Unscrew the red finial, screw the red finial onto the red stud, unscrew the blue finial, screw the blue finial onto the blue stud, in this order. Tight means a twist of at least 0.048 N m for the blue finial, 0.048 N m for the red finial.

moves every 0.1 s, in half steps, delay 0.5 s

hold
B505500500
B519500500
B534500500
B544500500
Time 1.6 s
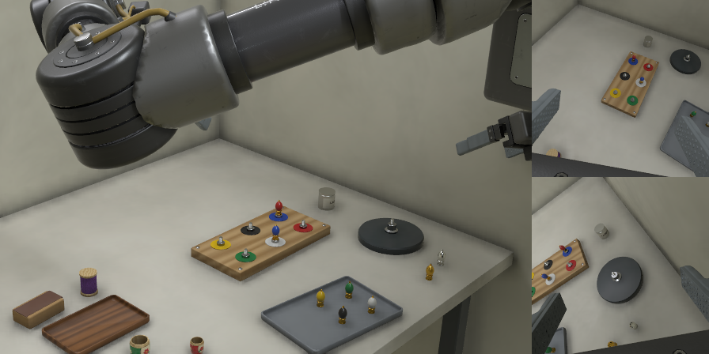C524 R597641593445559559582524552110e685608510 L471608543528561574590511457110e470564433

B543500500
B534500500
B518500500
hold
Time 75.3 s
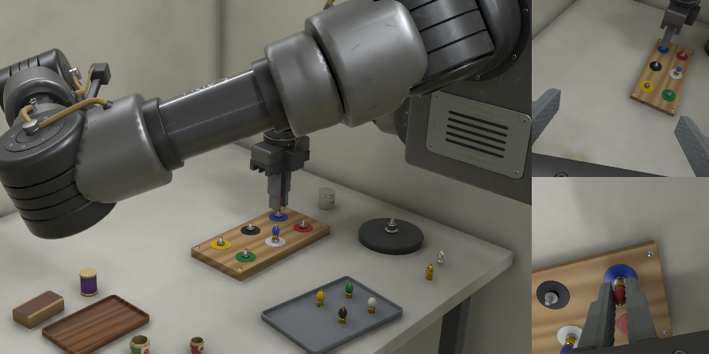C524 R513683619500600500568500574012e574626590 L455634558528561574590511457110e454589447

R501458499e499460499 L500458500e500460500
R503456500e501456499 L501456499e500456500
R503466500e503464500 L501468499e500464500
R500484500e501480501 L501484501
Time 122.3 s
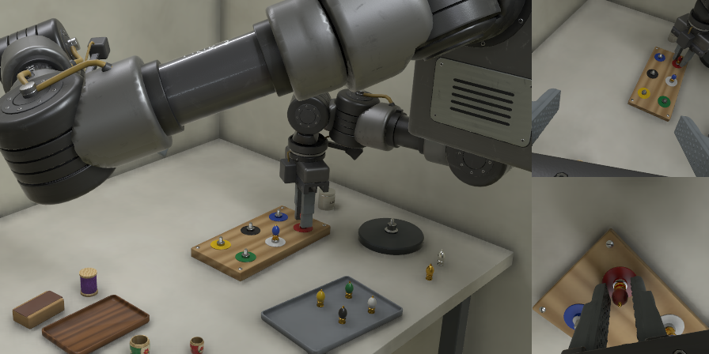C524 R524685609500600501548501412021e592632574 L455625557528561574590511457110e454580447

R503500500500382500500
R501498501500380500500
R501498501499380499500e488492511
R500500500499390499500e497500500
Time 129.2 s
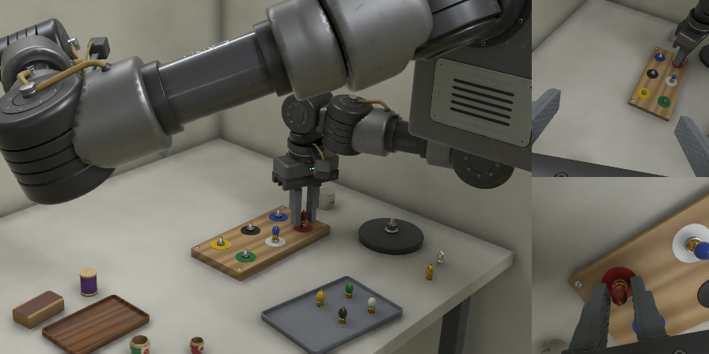C524 R524685609500600501418501443021e593633574 L455625557528561574590511457110e454580447

R500500500500380500500
R500500500500380500500
R500500500500382500500
R500500500500382500500
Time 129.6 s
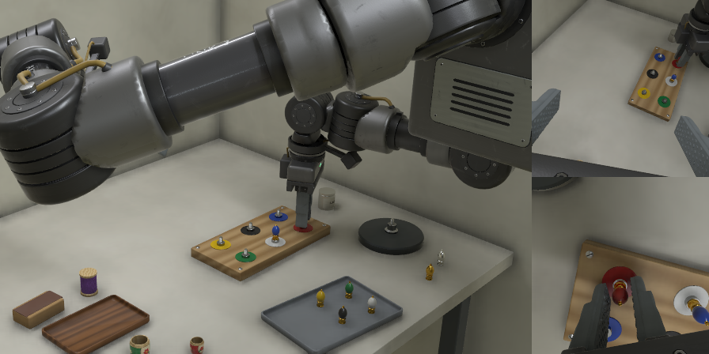C524 R524685609500600500487500401021e593633574 L455625557528561574590511457110e454580447

R500498500500382500500
R501498501500382500500
R501500501500382500500
R500500500500380500500
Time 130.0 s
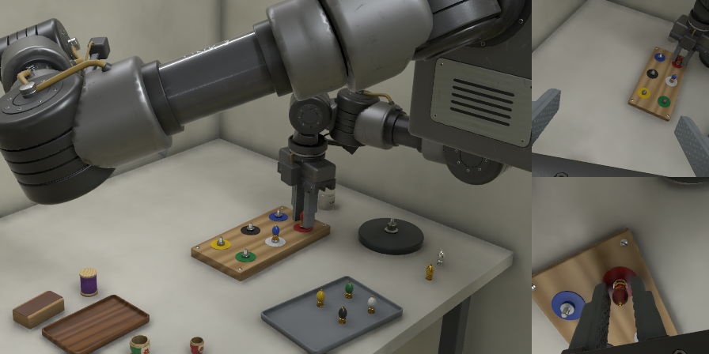C524 R524685609500600500573500432021e590631575 L455625557528561574590511457110e454580447

R500500500500380500500e486490515
R500500500499388499500e494498502
R501500499499430499500
R501498499500472500500
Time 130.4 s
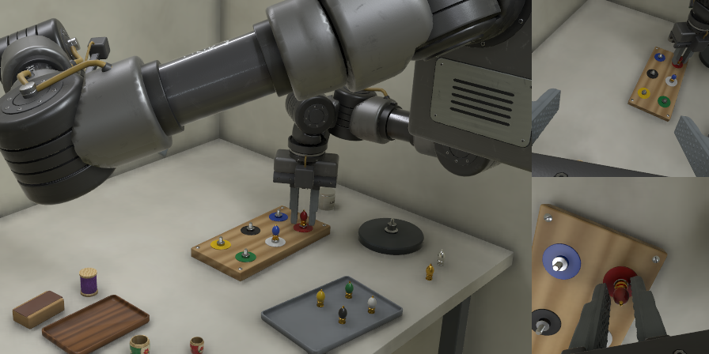C524 R524685609500600500600500497021e588629577 L455625557528561574590511457110e454580447

hold
R500500500500500500492
hold
hold
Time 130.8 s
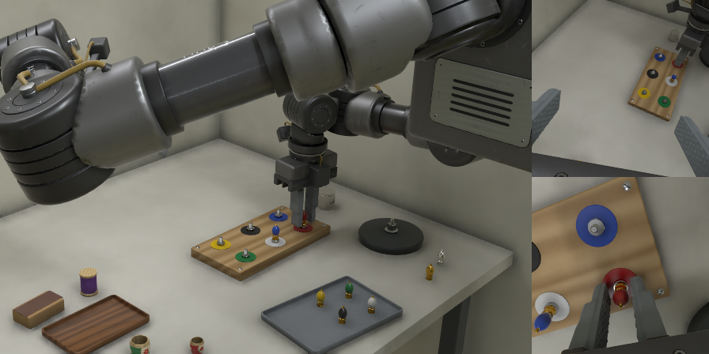C524 R524685609500600499564500577021e585627580 L455625558528561574590511457110e454580447

R500500500500500500494
hold
hold
R500500500500508500500
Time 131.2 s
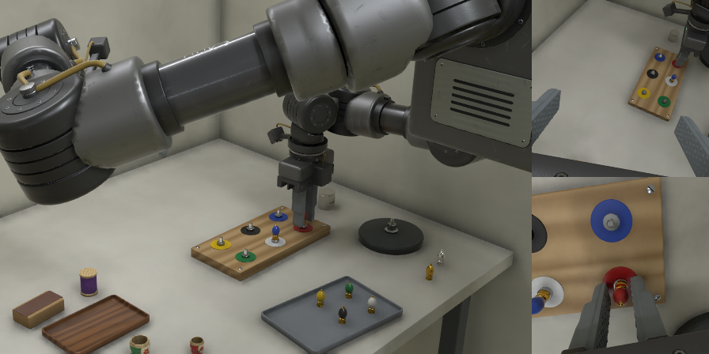C524 R524685609500600500560500580021e585627580 L455625557528561574590511457110e454580447

R500500500500548500495
R500500500500590500500
R500500500500614500500
R500500500500618500500
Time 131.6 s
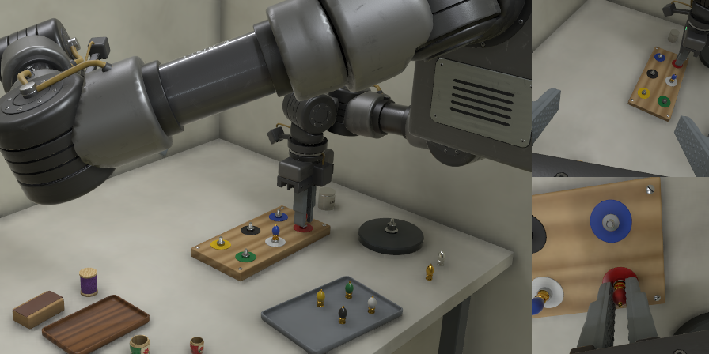C524 R524685609500600500560500580012e585627580 L455625557528561574590511457110e454580447

R500500500500620500500
R500500500500618500500
R500500500500618500500
R500500500500618500500
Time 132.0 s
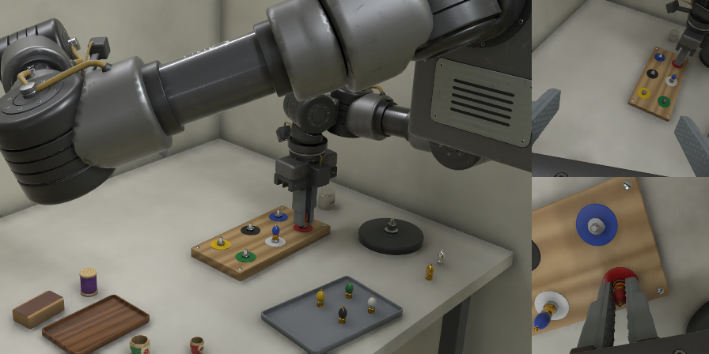C524 R524685609500600499581500558012e586629578 L455625557528561574590511457110e454580447

R500500500500620500500
R500500500500620500500
R500500500500618500500
R500500500500618500500
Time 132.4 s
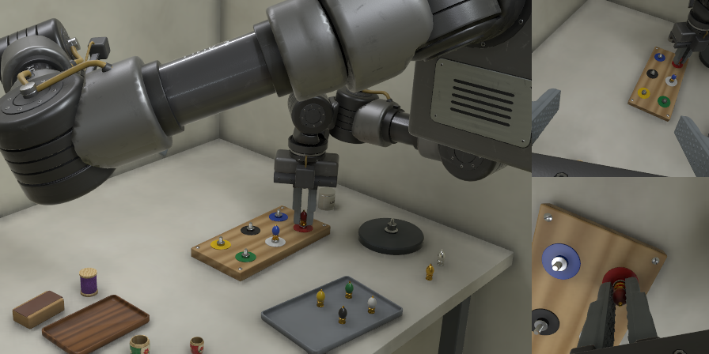C524 R524685609500600500598500479012e590631575 L455625557528561574590511457110e454580447

R500500500500618500500
R500500500500620500500
R500500500500620500500
R500502500500620500500
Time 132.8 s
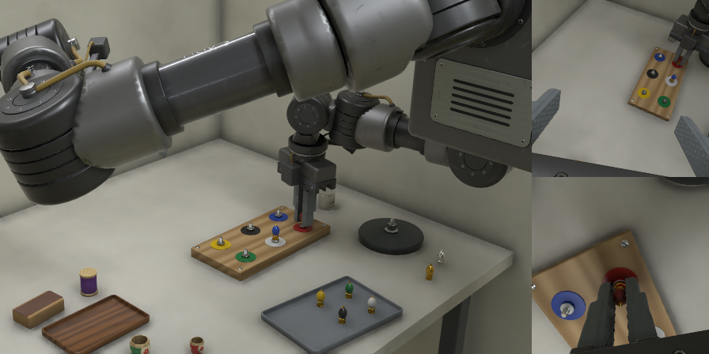C524 R524685609500600500540500408012e593633574 L455625557528561574590511457110e454580447

R500502500500618500500
R500502500500618500500
R500502500500618500500
R500502500501620501500
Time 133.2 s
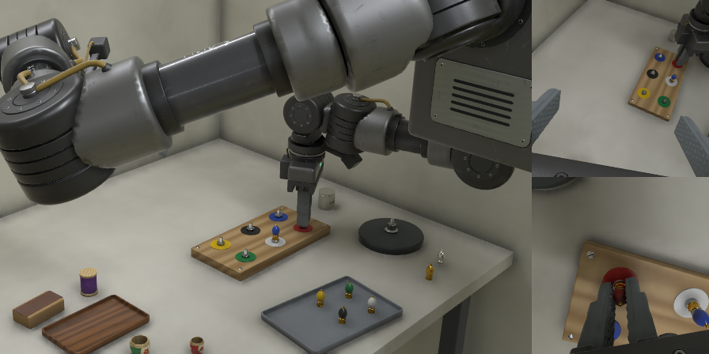C524 R524685609500600500469500405012e593633574 L455625557528561574590511457110e454580447

R500502500501620501500
R500502500500618500500
R500502500499618501500
R500502500499618501500
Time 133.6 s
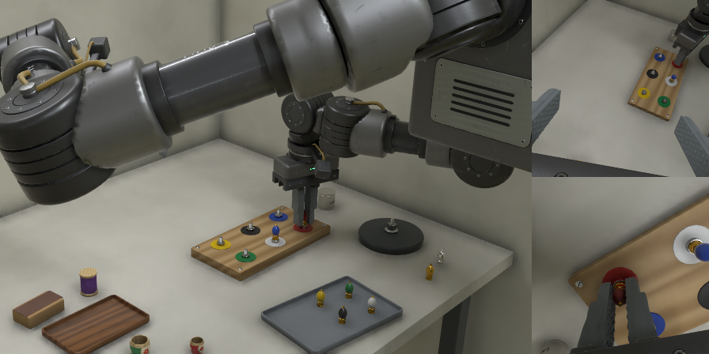C524 R524685609501600500405501469012e592632575 L455625557528561574590511457110e454580447

R500502500500618500500
R500502500500620500500
R500502500500620500500e479490497
R500502500500612500500e492496497
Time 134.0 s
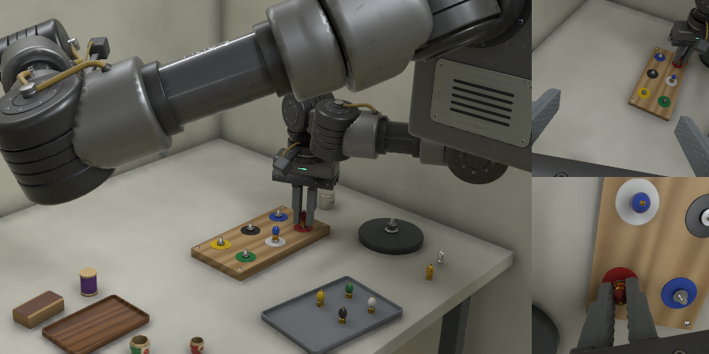C524 R524685609501600500409500541012e589631576 L455625557528561574590511457110e454580447

R500502500500572500500
R500502500500530500500
hold
hold
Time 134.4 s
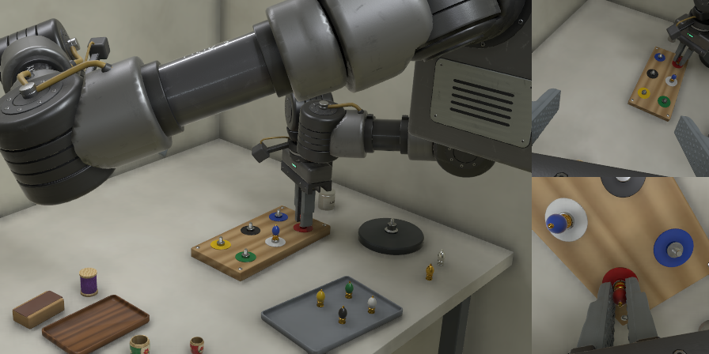C524 R524685609500600500480500598012e583627577 L455625557528561574590511457110e454580447

R500502500500498500510
R500502500500498500509
hold
hold
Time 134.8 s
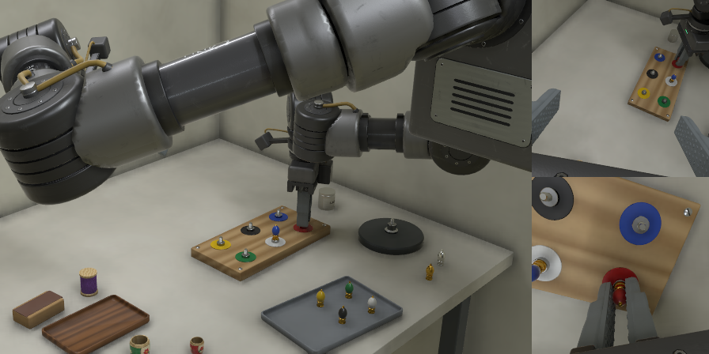C524 R524685609500600500523500597012e583627576 L455624557528561574590511457110e454580447

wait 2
R500500500500490500500
R500498500500456500500
R501498499500416500500
R501500499500394500500
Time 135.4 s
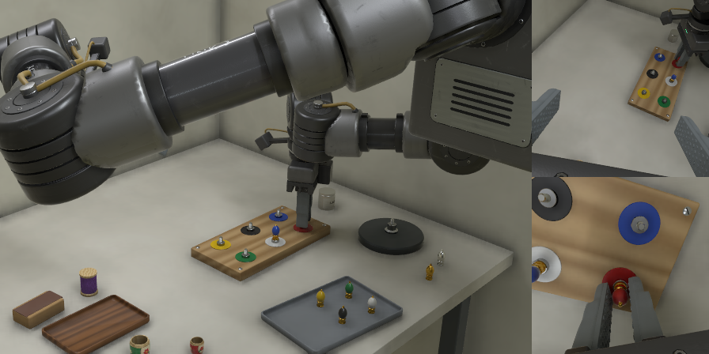C524 R524686609500600500523500597021e583627576 L455625557528561574590511457110e454580447

R500500500500388500500
R501500501500388500500
R501500501500388500500
R500498500499388501500
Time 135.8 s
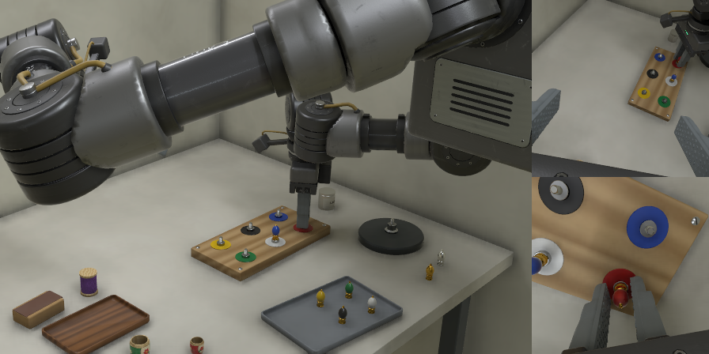C524 R524685609500600500504500600021e583628576 L455625557528561574590511457110e454580447

R500500500499388501500
R500500500500390500500
R500500500500390500500
R500500500500390500500
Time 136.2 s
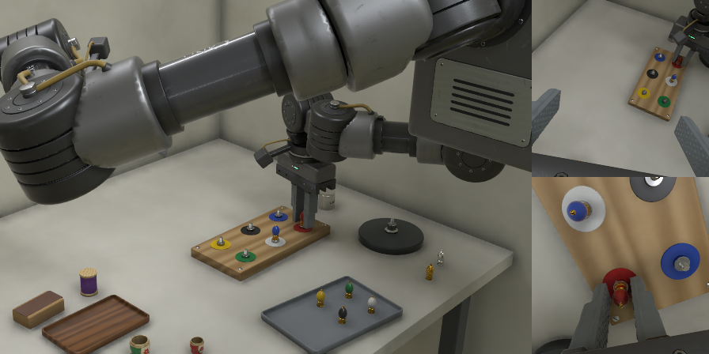C524 R524686609501600501425500566021e590631576 L455625557528561574590511457110e454580447

R500500500499388501500
R500498500499390501500
R500498500500390500500
R500500500500388500500
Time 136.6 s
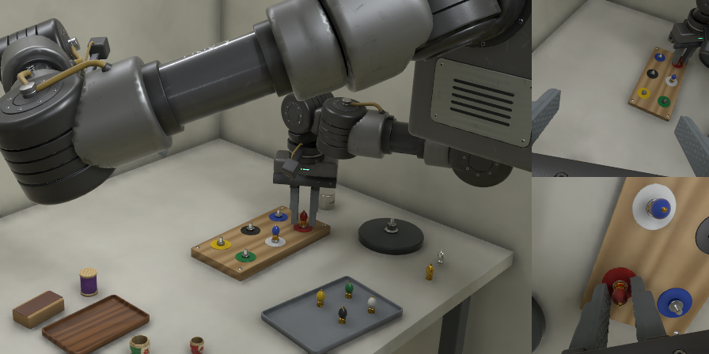C524 R524685609501600501400501494021e593632575 L455625557528561574590511457110e454580447

R500500500500388500500
R500500500500390500500
R500500500500390500500
R500500500500388500500
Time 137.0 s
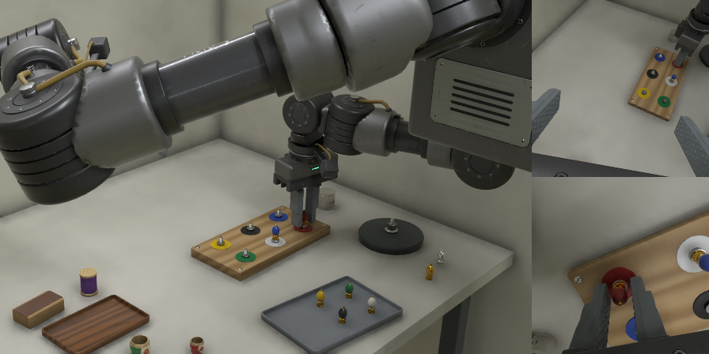C524 R524685609500600500427500432021e593633574 L455625557528561574590511457110e454580447

R500500500500390500500
R500498500500390500500
R500498500500390500500
R500500500500388500500
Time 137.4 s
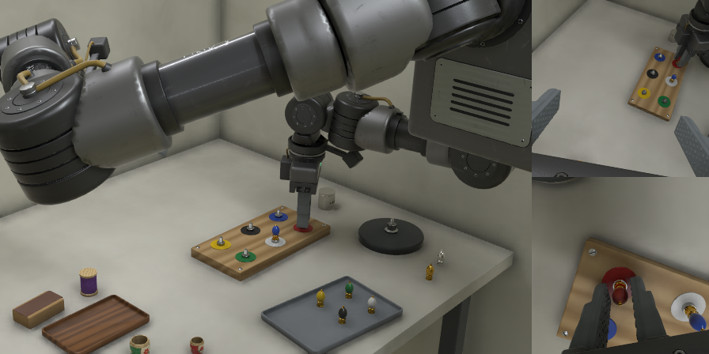C524 R524685609500600500506500400021e593632574 L455625557528561574590511457110e454580447

R500500500500396500500
R500500500500434500500
R501498501500474500500
R503500500
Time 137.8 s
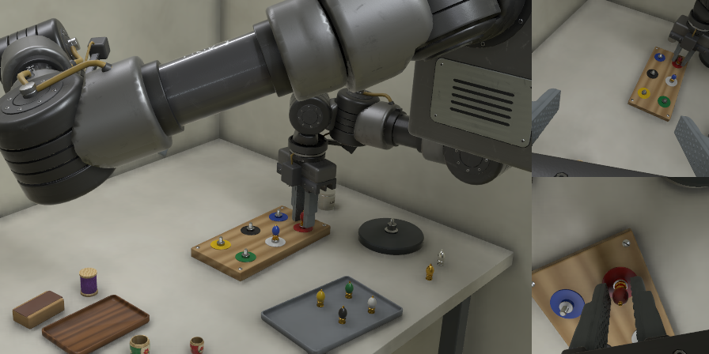C524 R524685609500600500575500434021e590631575 L455625557528561574590511457110e454580447

R500500500500500500492
hold
R500500500
R500500500500502500494
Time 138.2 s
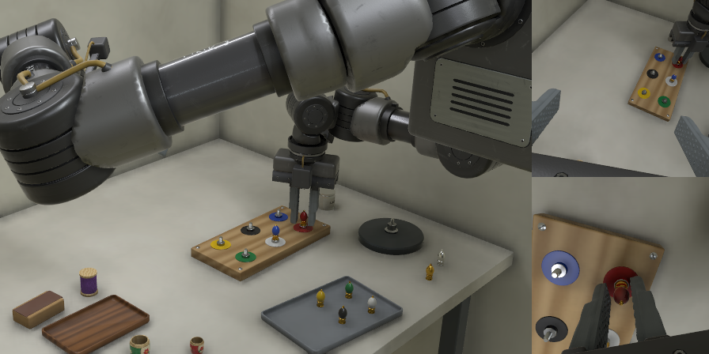C524 R524685609499600500597501477021e589630576 L455625557528561574590511457110e454580447

hold
hold
R500500500500506500500
R500500500500542500495
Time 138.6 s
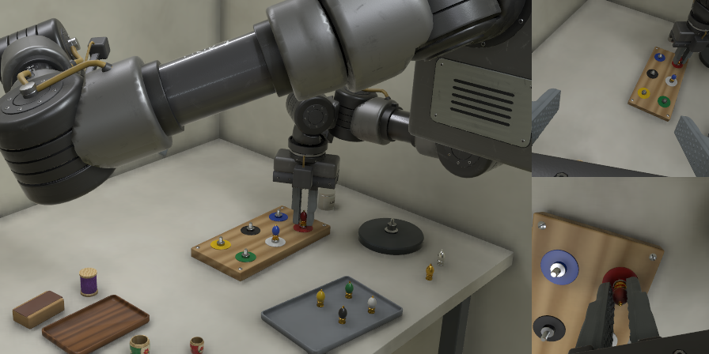C524 R524685609500600500598500478014e589630576 L455625557528561574590511457110e454580447

R500500500500584500500
R500500500500608500500
R500500500499612501500
R500500500499612501500
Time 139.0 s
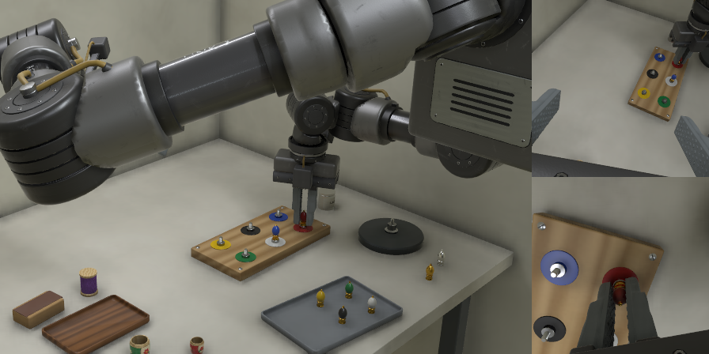C524 R524685609500600500597500476012e589630576 L455625557528561574590511457110e454580447

R500500500500610500500
R500500500500612500500
R500500500500612500500
R500500500499612501500
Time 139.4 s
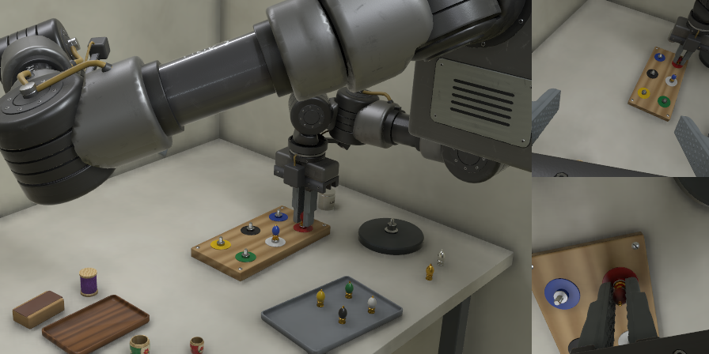C524 R524685609500600500562501421012e591632574 L455625557528561574590511457110e454580447

R500500500499610501500
R500500500500612500500
R500500500500610500500
R500500500500610500500
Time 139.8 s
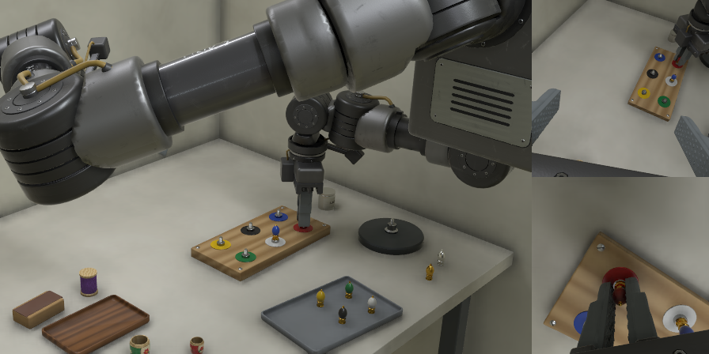C524 R524685609500600501498501400012e593632574 L455625557528561574590511457110e454580447

R500500500500612500500
R500500500500612500500
R500498500500612500500
R500498500500610500500
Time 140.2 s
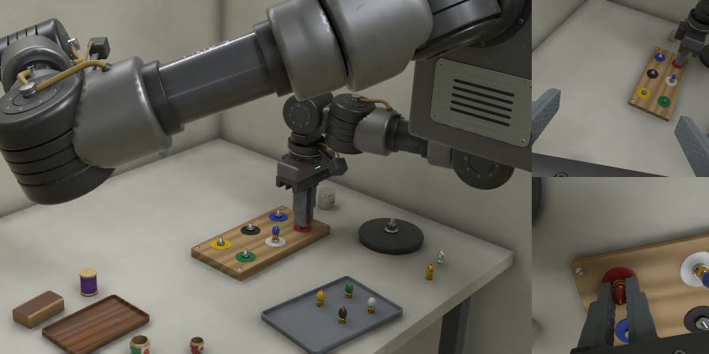C524 R524685609500600501428501431012e593633574 L455625557528561574590511457110e454580447

R500498500500610500500
R500498500501612501500
R499498499501612501500
R499498499500612500500
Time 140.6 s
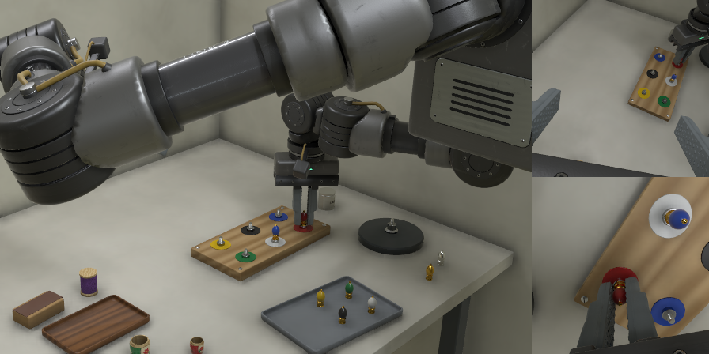C524 R524685609501600500400501502012e592632575 L455625557528561574590511457110e454580447

R499500499500612500500
R500500500500612500500
R500500500500604500500
R500500500500568500500
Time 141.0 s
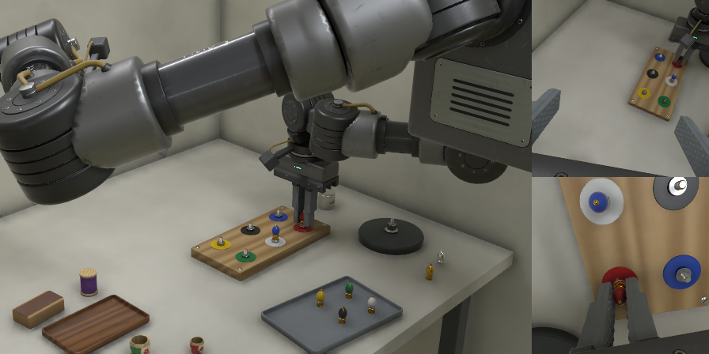C524 R524685609500600500438500578013e589630576 L455625557528561574590511457110e454580447

R500500500500528500500e499498501
hold
hold
hold
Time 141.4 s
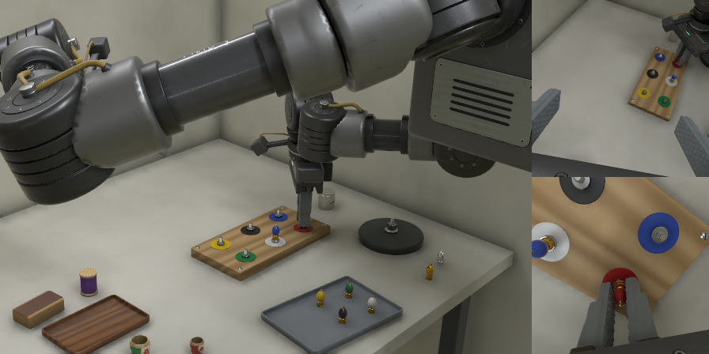C524 R524685609500600500510500600013e583628576 L455625557528561574590511457110e454580447

R501500499500500500521
hold
hold
hold
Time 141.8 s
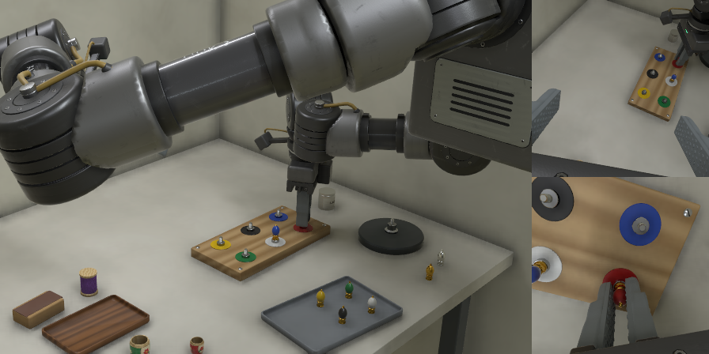C524 R524685609500600500522500598012e583627576 L455625557528561574590511457110e454580447

R499486501500498500500
R496464498500492500500e516500536
R487444485500488500500e517494549
R472434466499488499500e506490540
R458446449499488499500
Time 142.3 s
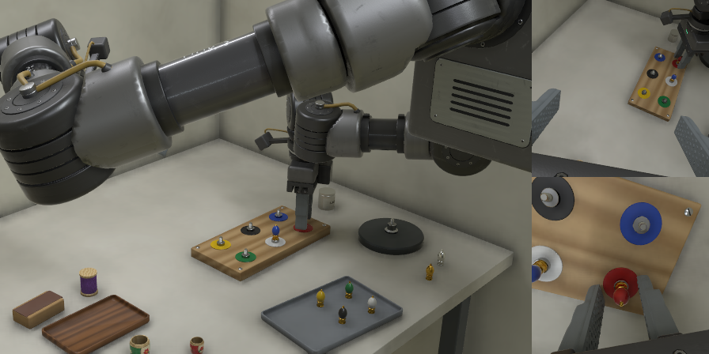C524 R524685609500600500522500598033e583628576 L455625557528561574590511457110e454580447

R450474440500486500500
R451502445500486500500
R466522461500488500500
R483526481499490501500
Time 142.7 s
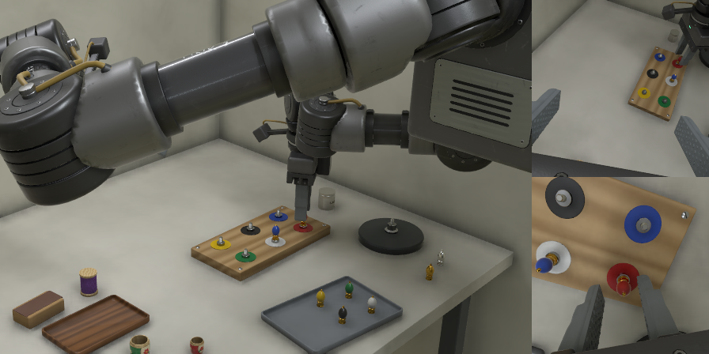C524 R522678607500600500517500599033e586626584 L455625558528561574590511457110e454580447

R495516491
hold
hold
hold
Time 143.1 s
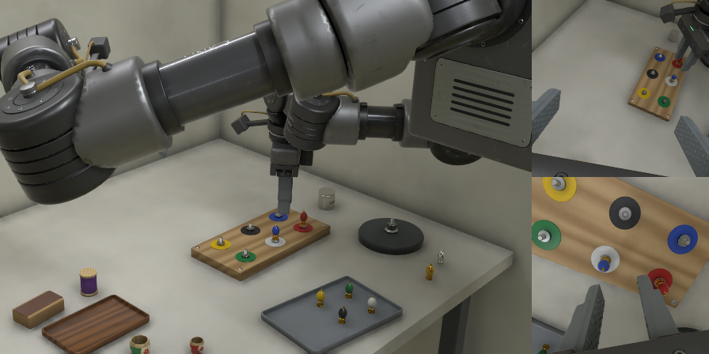C524 R513674597501600500508500600033e579625578 L455625557528561574590511457110e454580447

hold
Re510506499
R501500501e516510497
Re519512494
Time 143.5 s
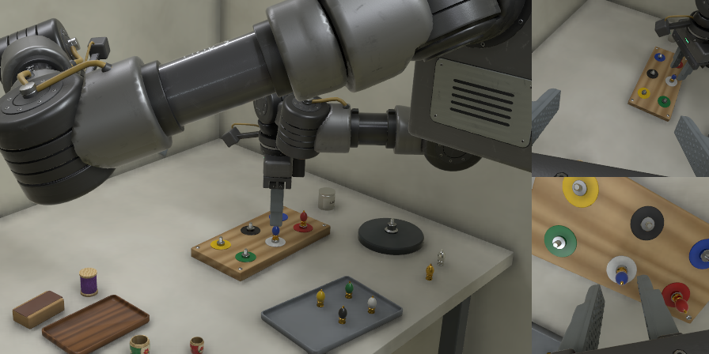C524 R512676595500600500504500600033e578625575 L455624558528561574590511457110e454580447

Re517510493
Re516510494
Re515510492
R500504500
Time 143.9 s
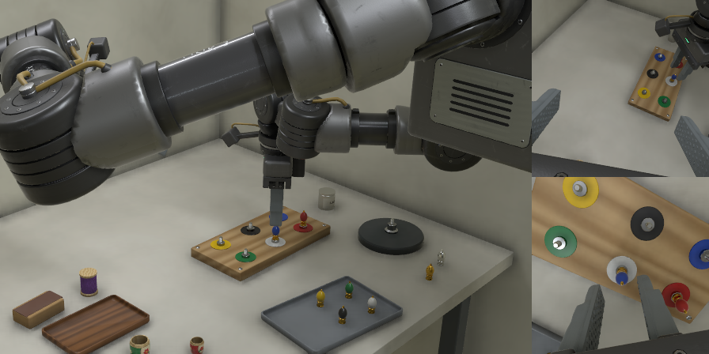C524 R511676595500600500504500600033e579625575 L455625557528561574590511457110e454580447

R500516500
R500528500
R500536500
R500534500
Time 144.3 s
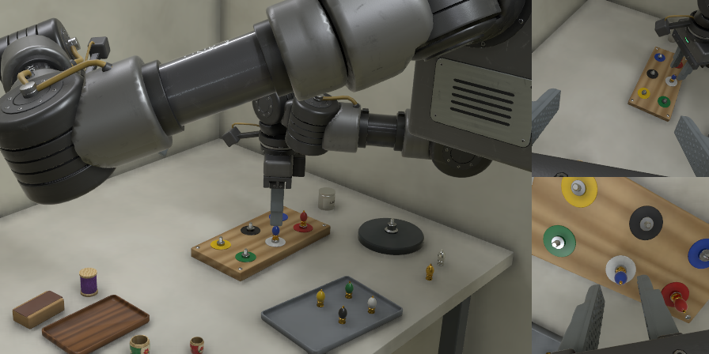C524 R512676595500600500504500600033e582627574 L455625557528561574590511457110e454580447

R500524500
R500514500
hold
hold
